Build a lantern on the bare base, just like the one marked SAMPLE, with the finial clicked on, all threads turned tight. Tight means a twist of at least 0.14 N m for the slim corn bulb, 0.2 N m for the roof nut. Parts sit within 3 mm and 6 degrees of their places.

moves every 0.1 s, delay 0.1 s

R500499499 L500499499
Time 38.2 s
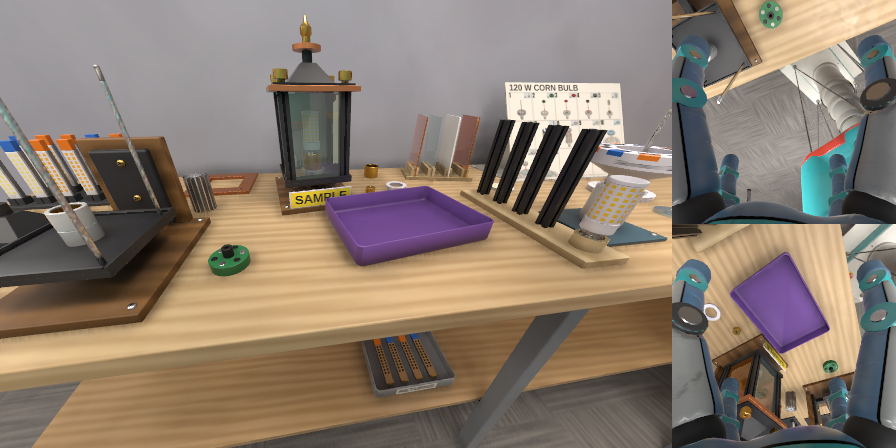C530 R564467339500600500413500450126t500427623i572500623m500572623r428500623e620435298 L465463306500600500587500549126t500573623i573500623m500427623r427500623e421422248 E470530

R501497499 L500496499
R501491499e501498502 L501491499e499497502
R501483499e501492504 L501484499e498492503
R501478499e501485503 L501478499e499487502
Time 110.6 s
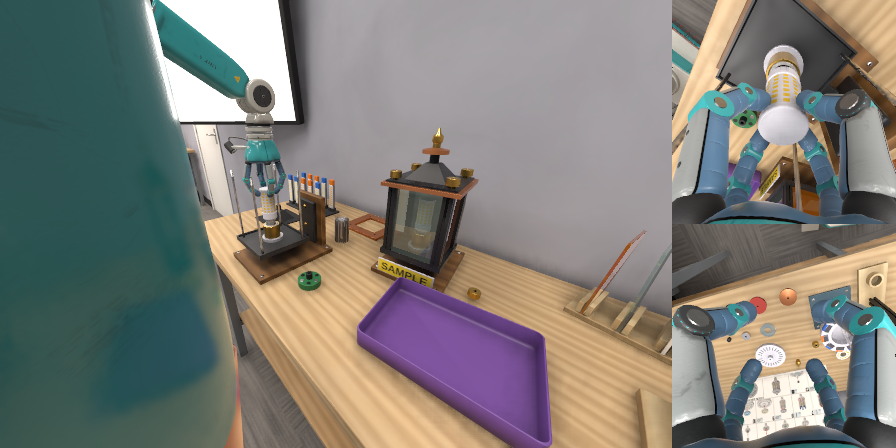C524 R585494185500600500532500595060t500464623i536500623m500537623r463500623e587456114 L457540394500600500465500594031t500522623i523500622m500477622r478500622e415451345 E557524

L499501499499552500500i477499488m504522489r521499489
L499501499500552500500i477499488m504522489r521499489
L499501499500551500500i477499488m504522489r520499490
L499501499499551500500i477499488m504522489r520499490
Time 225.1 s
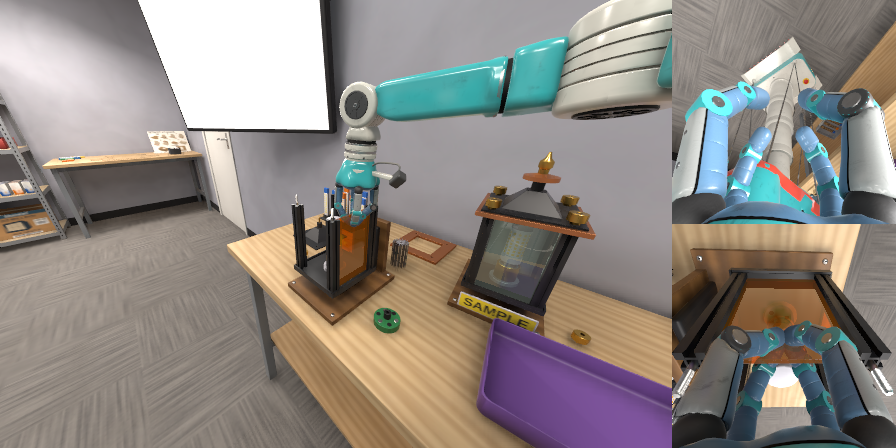C524 R510547360494600502400494500002t500493622i508500622m500508622r493500622e571485315 L408495253500600499457501590035t500524623i524500623m500475623r476500623e358460203 E484524

Ri462502458m501460454r538502457
Ri462502458m501460454r538502457
R501501499t500513492i476502482m501474480r524502482
Rt500499500i499500500m500499500r501500500
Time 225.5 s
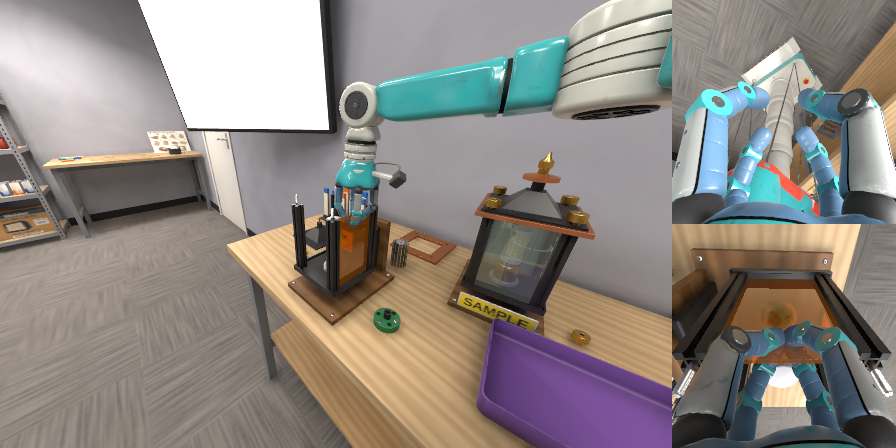C524 R510547360494600502400494500002t500492622i508500622m500508622r492500622e571485315 L408495253500600499457501590035t500524623i524500623m500475623r476500623e358460203 E484524

Rt500499500i501500500m500501500r499500500
Rt500498500i503500500m500503500r497500500
Rt500498499
Rt500498500
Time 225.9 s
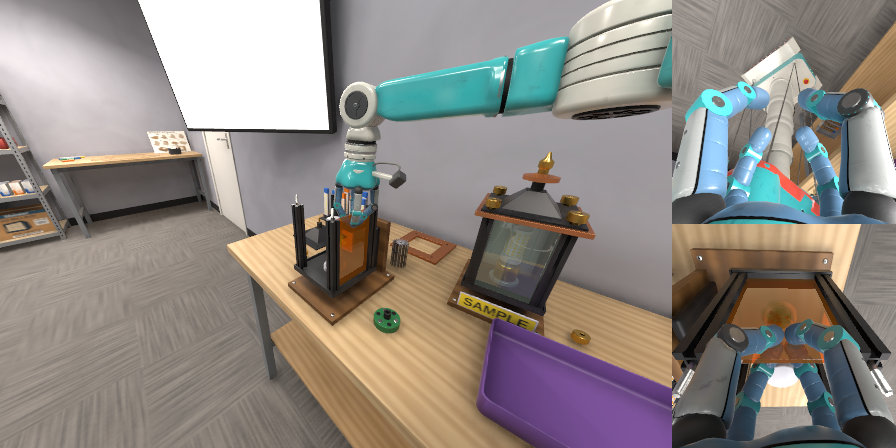C524 R510547359494600502400494500008t500490622i511500622m500511623r489500623e571485315 L408495253500600499457501590035t500524623i524500623m500475623r476500623e358460203 E484524

Ri502500500m500501500
hold
R500498499t500491501i508500501m500510500r490500500
R500495499t500489501m500512500r488500500
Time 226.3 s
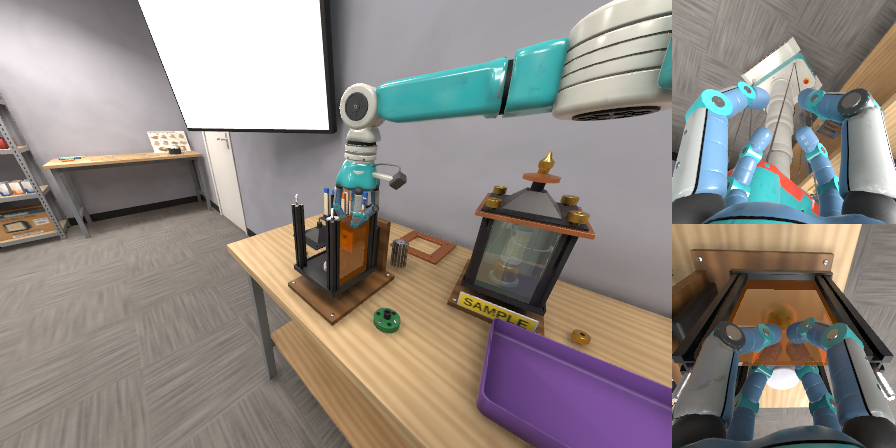C524 R510548359495600502400494500013t500487622i514500622m500513623r488500622e571486315 L408495253500600499457501590035t500524623i524500623m500475623r476500623e358460203 E484524

R500486499m500509500r491500500e502489501
R501473499t500497500i504500500m500504500
R511468496500501500500r499500501
R528472490t500501500m500499500
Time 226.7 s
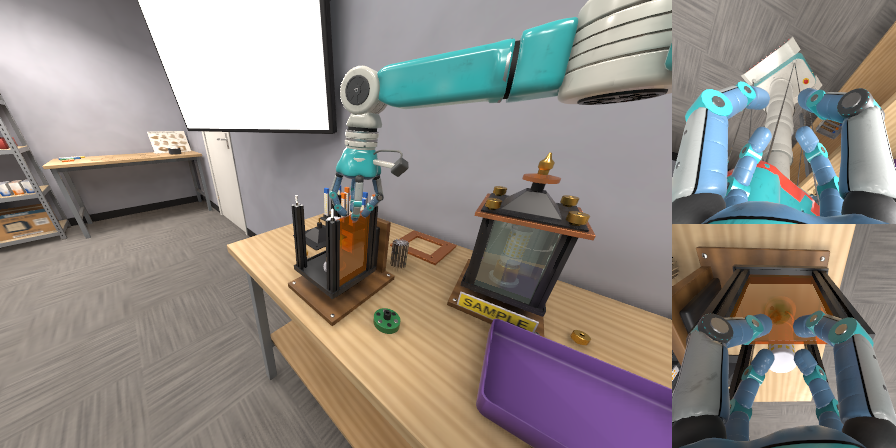C524 R512539359494600502400494501030t500478623i520500623m500521623r479500623e574480316 L408495253500600499457501590035t500524623i524500623m500475623r476500623e358460203 E484524

R542479486500501499500
R549488484500502499500
R550493483499503499500
R550494483
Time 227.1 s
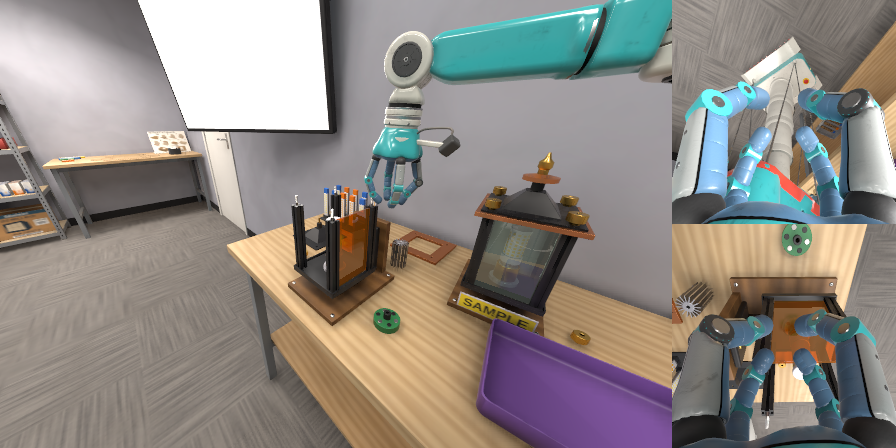C524 R534533351496600502400496504028t500479623i521500623m500520623r479500623e595477312 L408495253500600499457501590035t500524623i524500623m500475623r476500623e358460203 E484524

R552495483499502499500
R551495482
R551495482500502499500e542487475
R550494483500503499500e537484473
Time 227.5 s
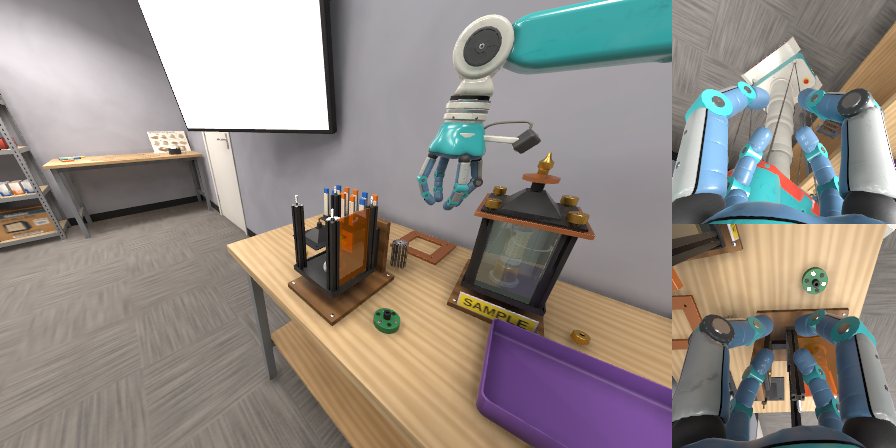C524 R557531344497600502400497508028t500479623i521500623m500520623r479500623e615473301 L408495253500600499457501590035t500524623i524500623m500475623r476500623e358460203 E484524

R550494483
R551495483499502499500
R551494484499502499500
R550495483499502499500
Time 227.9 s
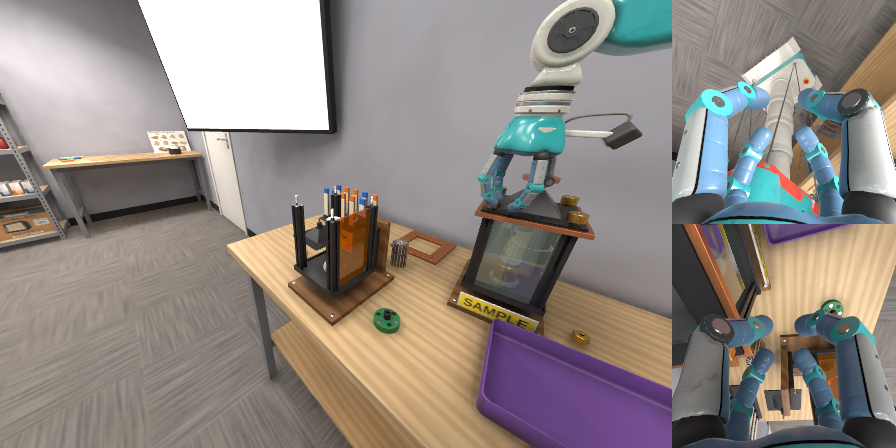C524 R580529336498600501401498511028t500479623i521500623m500520623r479500623e630466286 L408495253500600499457501590035t500524623i524500623m500475623r476500623e358460203 E484524

R550496483500502499500
R550496483500502500500
R551498483499502500500
R550501484499502499500
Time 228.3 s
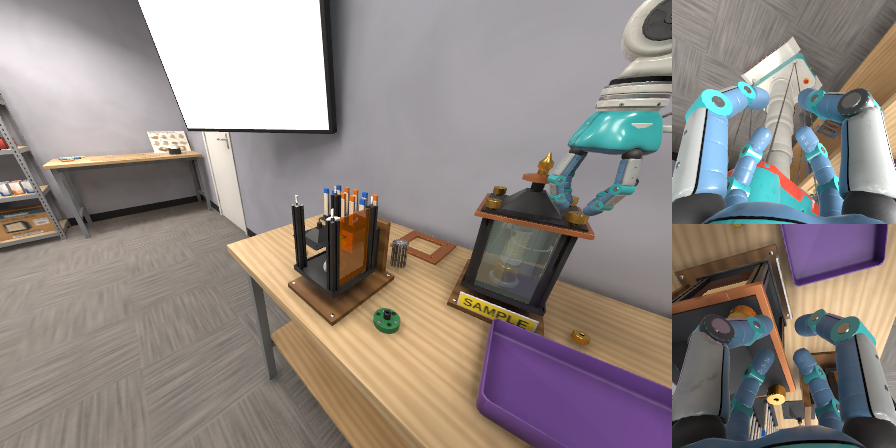C524 R599528330498600501401498514028t500479623i521500623m500520623r479500623e639457270 L408495253500600499457501590035t500524623i524500623m500475623r476500623e358460203 E484524

R551504484500502499500
R550508483500502499500
R549511483499502499500
R549512484499502499500
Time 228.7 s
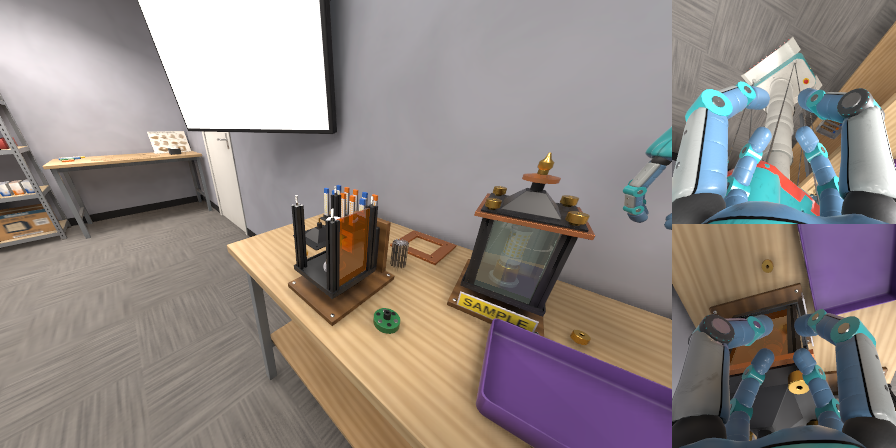C524 R622532322499600500401499517028t500479623i521500623m500520623r479500623e641449258 L408495253500600499457501590035t500524623i524500623m500475623r476500623e358460203 E484524

R550512484500502499500
R549512484500502500500
R549512484500502500500
R549512484500502500500
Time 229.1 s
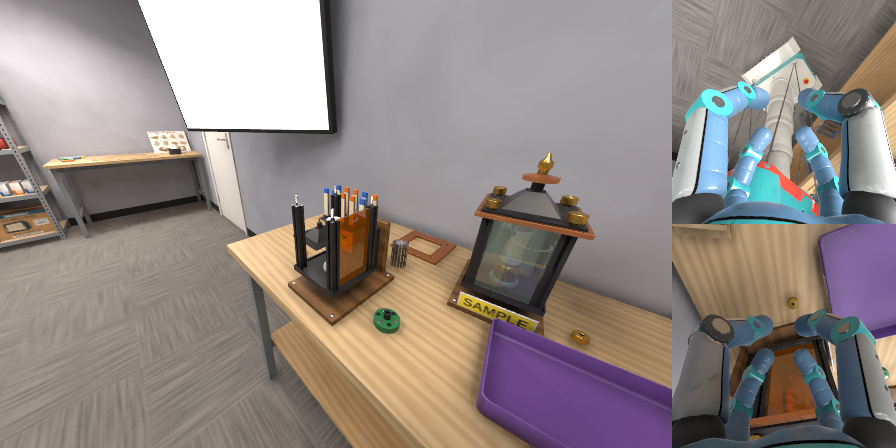C524 R646539314500600500402500520028t500479623i521500623m500520623r479500623e641446253 L408495253500600499457501590035t500524623i524500623m500475623r476500623e358460203 E484524

R549512484500502500500
R550512484500502500500
R548512484500502500500
R548513484500502499500
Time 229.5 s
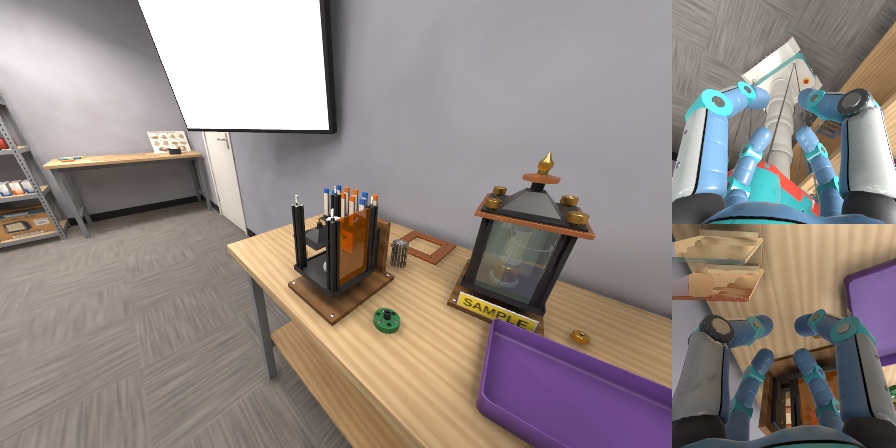C524 R666544308499600500403499523028t500479623i521500623m500520623r479500623e642448254 L408495253500600499457501590035t500524623i524500623m500475623r476500623e358460203 E484524

R549513484500502499500
R549512484500502500500
R542510486501502500500
R534508489
